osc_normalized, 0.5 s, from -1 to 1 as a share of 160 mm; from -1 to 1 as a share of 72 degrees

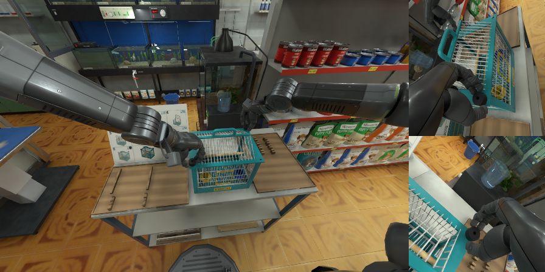R 533 -242 245, 0 -1 -100, 98 19 0, 27, tips 15 26 125, 24 68 125, 6 68 125, -10 40 65, -22 39 59. L 358 8 246, 0 0 -100, -52 85 0, 27, tips 15 -26 124, 24 -68 125, 7 -68 126, -10 -40 66, -21 -39 60. Base. Head -5 43. Camera 74 -11 629, 73 -6 -68, -9 -100 0

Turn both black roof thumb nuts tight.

[0.004, 0.009, -0.004, -0.001, 0.002, 0.174, 0.44, 0.000, 0.000, 0.000, 0.000, 0.000, 0.000, 0.000, 0.000, 0.000, 0.000, 0.000, 0.000, 0.000, 0.000, 0.000, 0.007, 0.003, 0.000, 0.001, 0.001, 0.185, 0.43, 0.000, 0.000, 0.000, 0.000, 0.000, 0.000, 0.000, 0.000, 0.000, 0.000, 0.000, 0.000, 0.000, 0.000, 0.000, 0.000, 0.000, 0.000, 0.000, 0.000]
